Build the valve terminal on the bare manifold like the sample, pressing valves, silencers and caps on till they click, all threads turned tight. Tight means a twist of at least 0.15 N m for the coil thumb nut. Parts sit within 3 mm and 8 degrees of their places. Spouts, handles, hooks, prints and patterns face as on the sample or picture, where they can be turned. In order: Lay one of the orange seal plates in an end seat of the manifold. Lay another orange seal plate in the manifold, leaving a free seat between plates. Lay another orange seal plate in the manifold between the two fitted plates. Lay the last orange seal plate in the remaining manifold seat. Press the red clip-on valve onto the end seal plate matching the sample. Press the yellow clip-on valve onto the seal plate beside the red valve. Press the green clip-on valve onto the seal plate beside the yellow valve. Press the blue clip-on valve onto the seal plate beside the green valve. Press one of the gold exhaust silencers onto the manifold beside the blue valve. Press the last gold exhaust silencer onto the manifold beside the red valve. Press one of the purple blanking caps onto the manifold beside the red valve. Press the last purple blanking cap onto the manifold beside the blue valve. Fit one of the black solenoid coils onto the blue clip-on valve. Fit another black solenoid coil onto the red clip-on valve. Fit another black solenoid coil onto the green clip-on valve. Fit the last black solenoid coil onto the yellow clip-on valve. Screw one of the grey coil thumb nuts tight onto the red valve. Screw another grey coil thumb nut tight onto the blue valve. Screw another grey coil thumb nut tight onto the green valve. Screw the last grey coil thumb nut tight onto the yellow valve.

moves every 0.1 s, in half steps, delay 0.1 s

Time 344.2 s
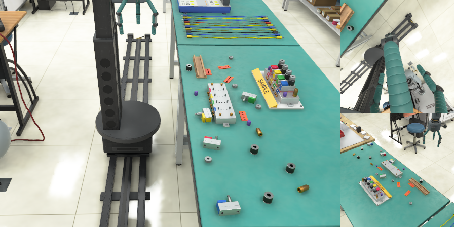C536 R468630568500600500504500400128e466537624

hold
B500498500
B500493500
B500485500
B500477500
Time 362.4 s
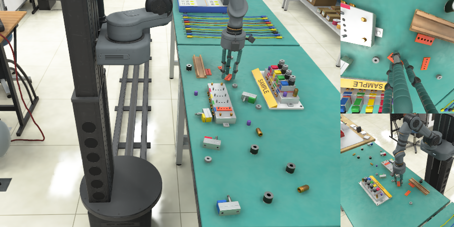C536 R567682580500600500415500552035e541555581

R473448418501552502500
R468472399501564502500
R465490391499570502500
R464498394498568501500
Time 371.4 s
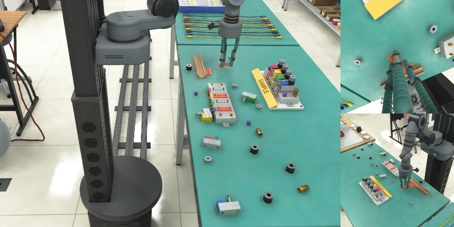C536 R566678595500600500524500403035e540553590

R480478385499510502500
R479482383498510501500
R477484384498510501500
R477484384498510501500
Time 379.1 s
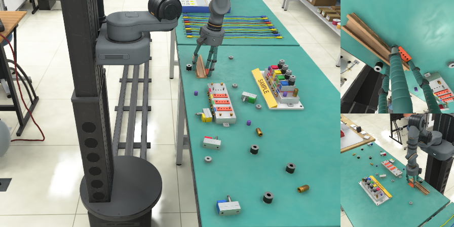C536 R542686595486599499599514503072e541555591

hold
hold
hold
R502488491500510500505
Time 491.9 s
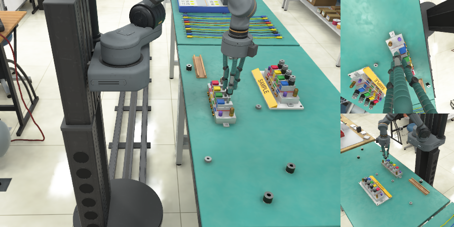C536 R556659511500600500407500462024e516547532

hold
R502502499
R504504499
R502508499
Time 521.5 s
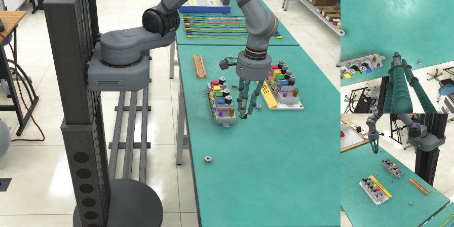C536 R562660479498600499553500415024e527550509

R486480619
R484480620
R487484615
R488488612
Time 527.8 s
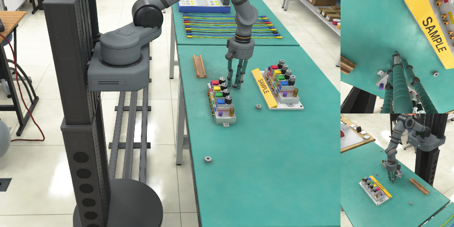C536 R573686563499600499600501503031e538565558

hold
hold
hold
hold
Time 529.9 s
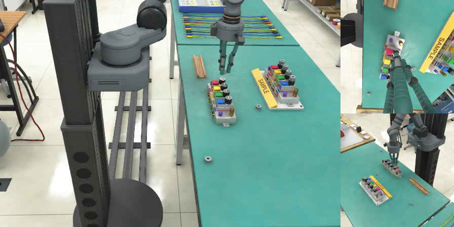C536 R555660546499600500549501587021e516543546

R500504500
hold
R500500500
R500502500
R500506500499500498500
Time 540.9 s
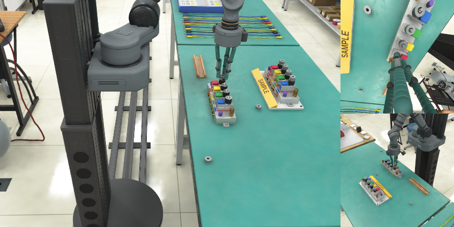C536 R555665546500600500452500412021e516547548

R501500498500602500500
R501500498498604499500
R501500498498604499500
R501500498500604500500e489512505
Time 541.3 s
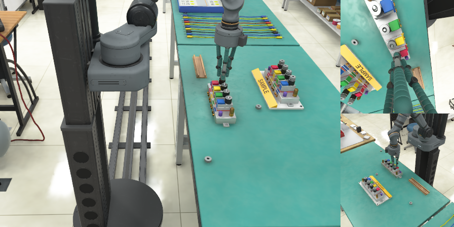C536 R555665546500600500405500470021e516548549

R499500498500604500500
R499500498498604499500
R500500500498604501500
R500500500500604500500
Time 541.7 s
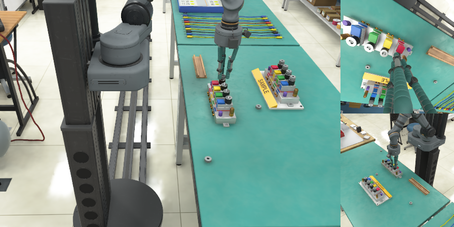C536 R555665546500600500411500545021e514549550

R500500500499602498500
R500500500500604500500
R500500500500594500500
R500500500500556500500
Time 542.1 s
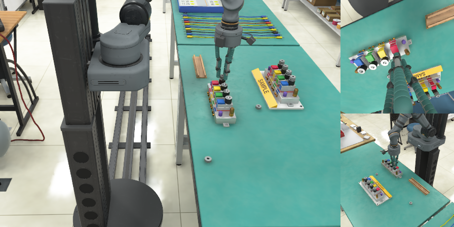C536 R555665545500600500468500595021e513550550

R500500500500518500500
hold
hold
R500500500500500500510
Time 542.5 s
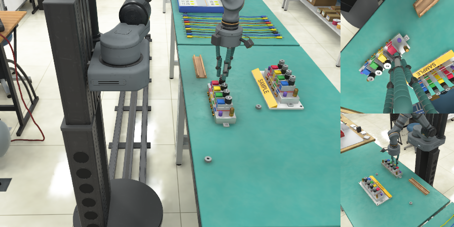C536 R555665545500600500493500600021e513550550

R500500500500500500509
hold
hold
R500500500500490500500
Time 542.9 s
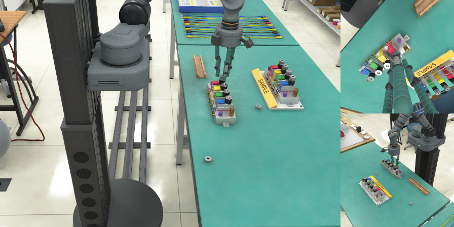C536 R555665545500600500493500600030e513550550

R500500500500446500500
R500500500500402500500
R500500500500384500500
R500500500500382500500
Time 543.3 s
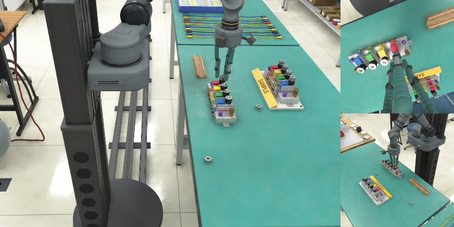C536 R555665545500600500447500585030e514550550

R500500500500382500500
R500500500500382500500
R500500500501380502500
R500500500501380502500e502502499
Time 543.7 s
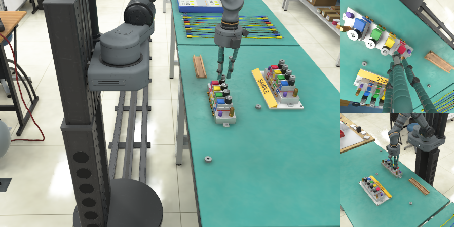C536 R555665545500600500401500512030e515548549

R500500500500382500500
R498500501500382500500
R500500500500380500500
R502500499501380502500
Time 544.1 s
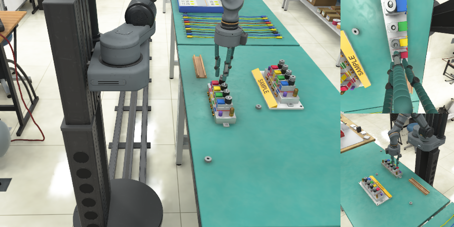C536 R555665546500600499428499430030e515548549

R500500500501380502500
R500500500500380500500
R500500500502382499500
R500500500501382502500
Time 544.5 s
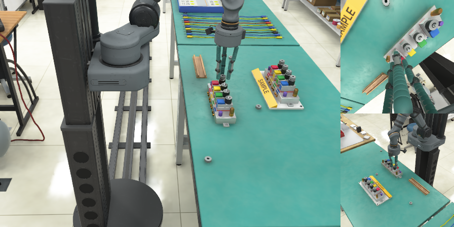C536 R555665546500600500510500400030e517547548

R500500500501380502500
R500500500501380502500
R498500501500382500500
R500500500500380500500
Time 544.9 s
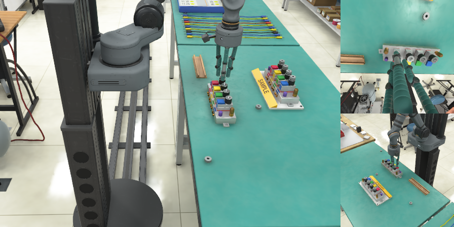C536 R555665546499600500583501445030e519545547

R500500500500380500500e503498497
R500500500501382502500
R500500500501382502500
R500500500500380500500
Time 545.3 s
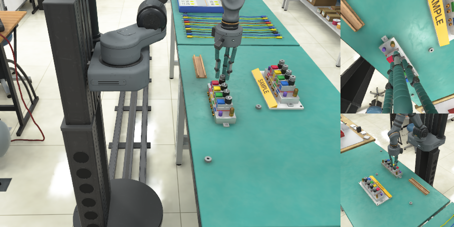C536 R555665546499600499595501530030e520544546

R500500500500380500500
R500500500500392500500
R500500500501436502500
hold
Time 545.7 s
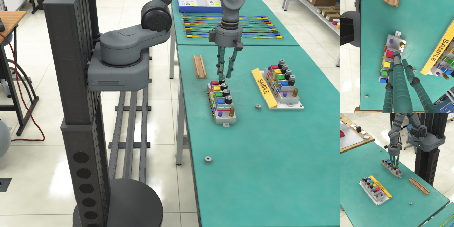C536 R555665546500600499543501590030e521543544

R500500500500498500500
hold
hold
R500500500500500500487
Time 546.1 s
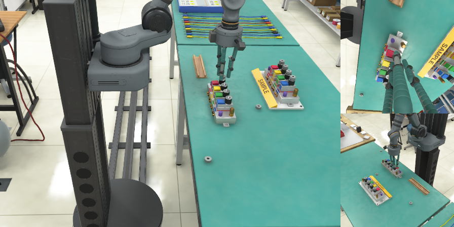C536 R555665546499600499540501592030e521543544

hold
hold
hold
hold
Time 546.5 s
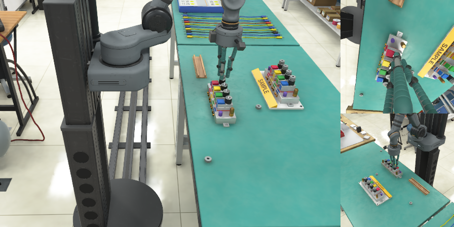C536 R555665546499600499540501592022e521543544

hold
R500500500500502500495
hold
R500500500500510500500
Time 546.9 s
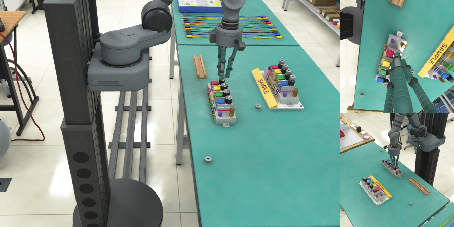C536 R555665546499600499541501591021e521543544

R500500500500550500500
R500500500499590498500
R500500500499606498500e489506512
R500500500499608498500
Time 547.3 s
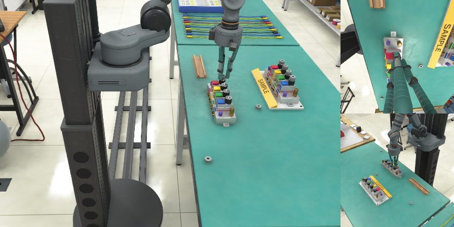C536 R555665546499600499577501564021e521543545

R500500500499612498500
R500500500499610498500
R500500500499610498500
R500500500499610498500
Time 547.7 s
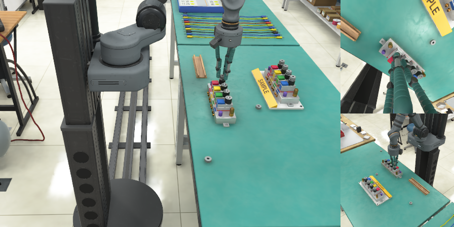C536 R555665546499600499599501487021e519545546

R500500500499610498500
R500500500498610499500
R500500500498610499500
R500500500499610498500
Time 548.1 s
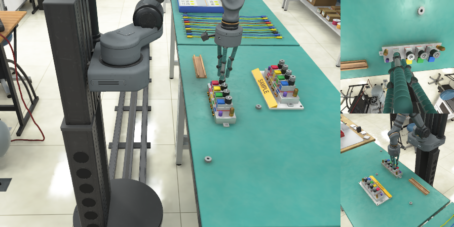C536 R555665546499600499558499419021e518546547

R500500500499610498500
R500500500499610498500e490508507
R500500500499612498500
R500500500498612499500
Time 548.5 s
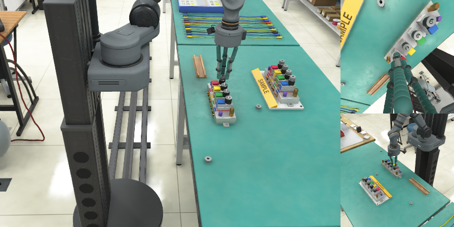C536 R555666546499600499480499402021e517547548

R500500500498610501500
R500500500499610498500
R500500500499610498500
R500500500498610499500
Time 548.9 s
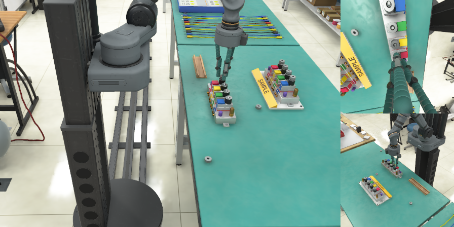C536 R555666546499600500414499449021e516548549

R502500499498610499500
R502498499498612499500
R502498499498610499500
R500498500498610499500
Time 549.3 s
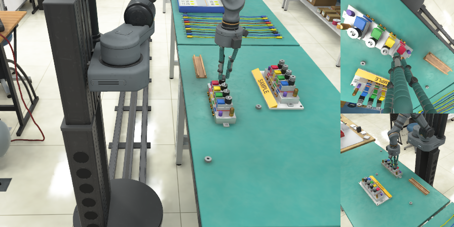C536 R555666546498600500404499529021e515549549

R500498500498610499500
R500498500498610499500e487508506
R500498500498610501500
R500498500498600501500
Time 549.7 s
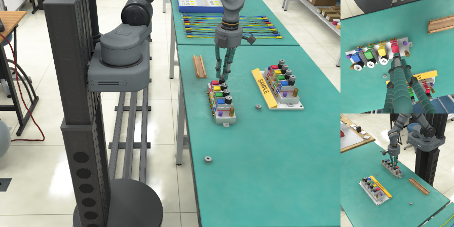C536 R555666546499600500456500590021e514550550

R500498500500562500500
R500500500500496500500
hold
hold
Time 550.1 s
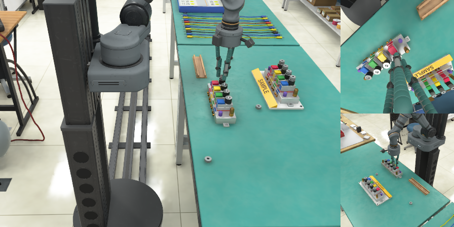C536 R555666546499600500481500598021e513551550

hold
hold
R500500500500514500500
R499500498500528500500
R499500498500524500500
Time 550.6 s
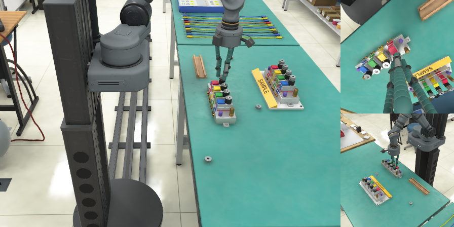C536 R555666546499600500483500599021e513551550

R500500500500512500500
hold
hold
R500500500500504500510
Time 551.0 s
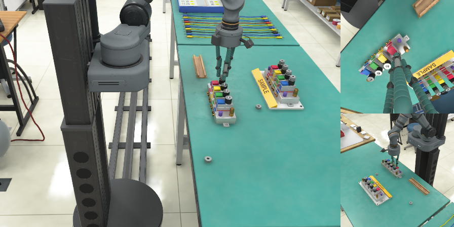C536 R555666546499600500493500600021e513551550

hold
hold
hold
hold
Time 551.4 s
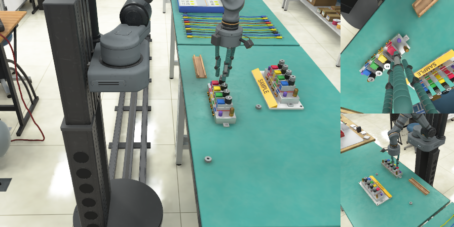C536 R555666546499600500494500600031e513551550

hold
R503480497500494500500
R507464494500484500500
R517466488500462500500
